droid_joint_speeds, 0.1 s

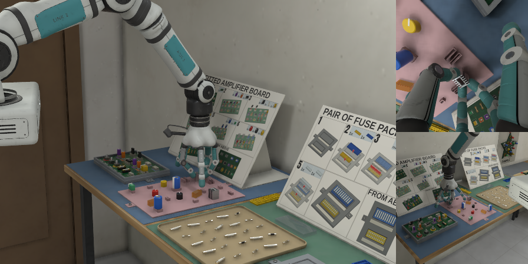R joints -27 63 77 0 39 18, 613 288 25, 0 0 -100, 99 16 0, 21, tips 0 -19 146, 98 -32 141, 10 15 146, -10 15 146, -98 -32 141. Torso joints 761. Base. Camera 214 -1444 650, 21 94 -27, 98 -22 0

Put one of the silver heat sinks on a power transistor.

[-0.03, -0.02, 0.01, -0.01, 0.02, 0.12, 0.96, 0.000, 0.000, 0.000, 0.000, 0.000, 0.000, 0.010, -0.014, 0.002, 0.000, 0.000, 0.000, 0.016, 0.005, 0.010, 0.000, 0.000, 0.000, 0.00]
